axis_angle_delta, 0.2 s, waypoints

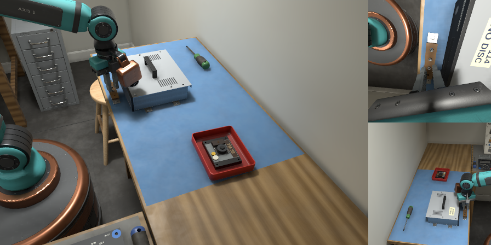R 442 -114 32, 0 0 -100, 98 18 0, 16. Camera 195 -957 633, 40 62 -67, 85 -52 3

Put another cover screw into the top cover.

position: 0.0 0.0 -1.0; rotation: 0.37 -0.93 -0.02 0.1
